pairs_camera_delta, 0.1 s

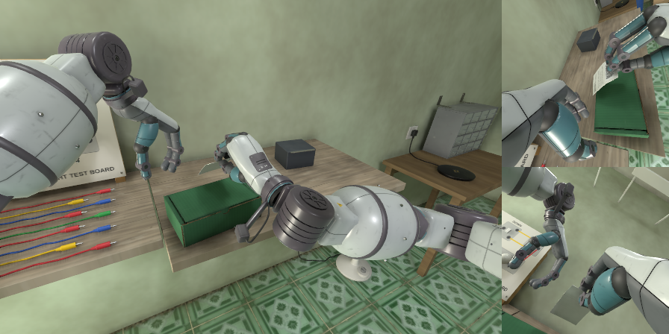R -64 -17 584, -49 2 87, -21 -97 -10, 0, tips 22 51 152, 31 66 154, 6 67 154. L -219 2 581, -11 95 31, -45 23 -87, 50, tips 21 -23 153, 30 -93 155, 6 -93 154. Base. Camera 1250, 2 -89 -46

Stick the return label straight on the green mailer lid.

R: position x=-14 y=+6 z=-12 rotation rx=+0.0 ry=-0.7 rz=-0.4 thumb thumb_x=+2 thumb_y=+14 thumb_z=-6 index index_x=-1 index_y=-11 index_z=-5 middle middle_x=+0 middle_y=-6 middle_z=-3 | L: position x=+0 y=+0 z=+0 grip=-1 thumb thumb_x=+0 thumb_y=+0 thumb_z=+0 index index_x=+0 index_y=+0 index_z=+0 middle middle_x=+0 middle_y=+0 middle_z=+0 | base forward=+0 left=+0 turn_left=+0.0
